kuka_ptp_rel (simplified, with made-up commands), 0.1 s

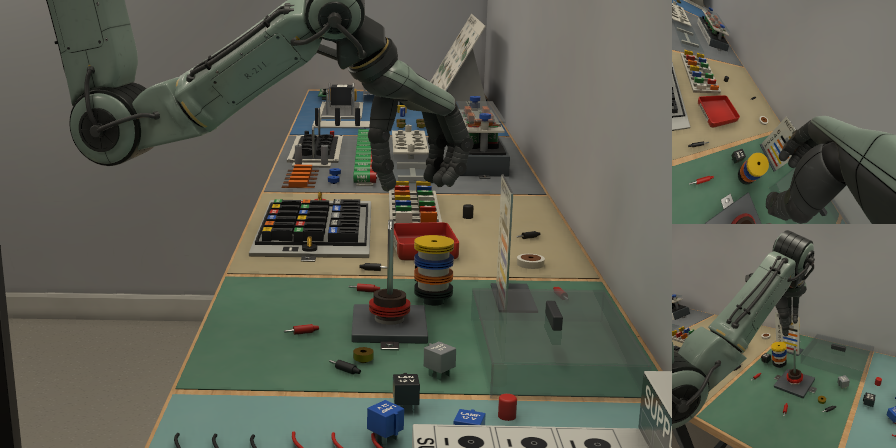R joints 21 4 121 25 -95 -35, 531 -65 203, 1 0 -100, 92 39 1, 52, tips 19 22 149, 27 92 150, 5 93 150, -16 93 146. Torso joints 821. Camera 320 -1326 515, 8 95 -29, 100 -9 0

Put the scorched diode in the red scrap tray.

PTP_REL {A1 2.26, A2 0.51, A3 -0.71, A4 2.87, A5 -2.30, A6 -4.73}
GRIP(52.4)
